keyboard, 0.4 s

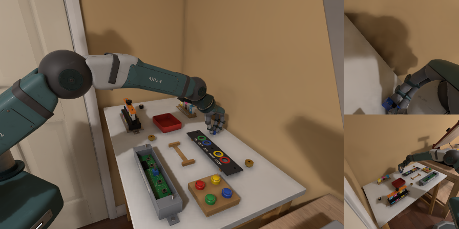R 168 384 665, 6 100 4, 82 -7 56, 6, tips 15 35 124, 24 57 125, 6 56 125. Base. Camera 1263, 0 43 90, 100 0 0

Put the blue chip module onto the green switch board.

> r9 x6 index 0 -2 0
